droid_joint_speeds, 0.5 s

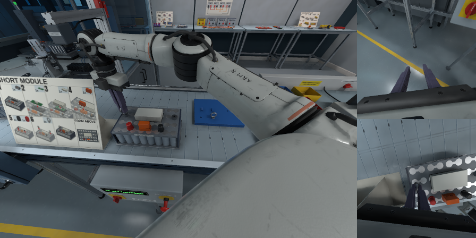R joints 100 5 -102 41 -75 90 96, 612 -88 983, 0 0 -100, -87 -50 0, 8. L joints -38 55 -35 102 125 31 -70, 234 359 585, 64 0 -77, 0 -100 0, 44. Torso joints 358. Base. Head -36 45. Camera 136 -48 1330, 57 -42 -71, -59 -81 0

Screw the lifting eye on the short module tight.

[-0.04, 0.00, 0.11, -0.01, -0.10, 0.04, -2.20, 0.64, 0.00, 0.00, 0.00, 0.00, 0.00, 0.00, 0.00, 0.66, 0.000, 0.000, 0.000, 0.000, 0.00, 0.00]
